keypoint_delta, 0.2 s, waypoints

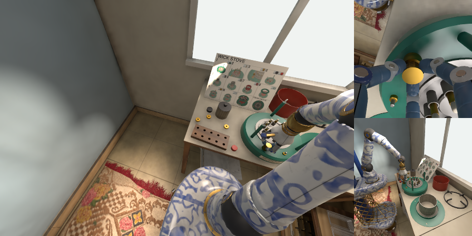R 460 620 274, 0 100 -1, 42 1 91, 21, tips 0 -19 146, 16 9 147, -16 9 147. Base. Camera 1520, 0 81 58, 100 0 0

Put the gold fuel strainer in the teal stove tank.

R500500500492500483508500516t500488500i510506500m489506500
